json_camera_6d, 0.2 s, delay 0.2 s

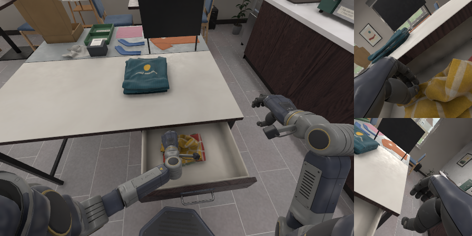R 291 -14 530, -3 24 97, -7 -97 24, 52, tips 15 13 124, 21 80 126, 4 80 125, -13 81 122, -27 83 109. L -23 113 795, -6 16 99, 11 98 -15, 0, tips 17 -44 122, 22 -57 126, 4 -56 124, -12 -51 122, -28 -53 109. Base. Head 5 52. Camera 1430, 0 -62 -79
{"right": {"position": [0.291, -0.014, 0.530], "rotation": [-0.997, 0.062, -0.049, -0.073, -0.968, 0.242], "gripper": 0.052, "thumb": [0.015, 0.013, 0.124], "index": [0.021, 0.080, 0.126], "middle": [0.004, 0.080, 0.125], "ring": [-0.013, 0.081, 0.122], "little": [-0.027, 0.083, 0.109]}, "left": {"position": [-0.023, 0.113, 0.795], "rotation": [0.992, -0.100, 0.077, 0.111, 0.982, -0.154], "gripper": 0.000, "thumb": [0.017, -0.044, 0.122], "index": [0.022, -0.057, 0.126], "middle": [0.004, -0.056, 0.124], "ring": [-0.012, -0.051, 0.122], "little": [-0.028, -0.053, 0.109]}, "base": [0.000, 0.000, 0.000], "head": [0.087, 0.907]}

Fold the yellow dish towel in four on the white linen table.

{"right": {"position": [0.291, -0.014, 0.530], "rotation": [-0.997, 0.062, -0.049, -0.073, -0.968, 0.241], "gripper": 0.052, "thumb": [0.015, 0.013, 0.124], "index": [0.021, 0.081, 0.126], "middle": [0.004, 0.081, 0.125], "ring": [-0.013, 0.081, 0.122], "little": [-0.027, 0.084, 0.109]}, "left": {"position": [-0.022, 0.135, 0.795], "rotation": [0.992, -0.101, 0.076, 0.117, 0.963, -0.243], "gripper": 0.000, "thumb": [0.017, -0.058, 0.116], "index": [0.020, -0.045, 0.121], "middle": [0.004, -0.052, 0.122], "ring": [-0.012, -0.052, 0.122], "little": [-0.028, -0.053, 0.109]}, "base": [0.000, 0.000, 0.000], "head": [0.086, 0.907]}
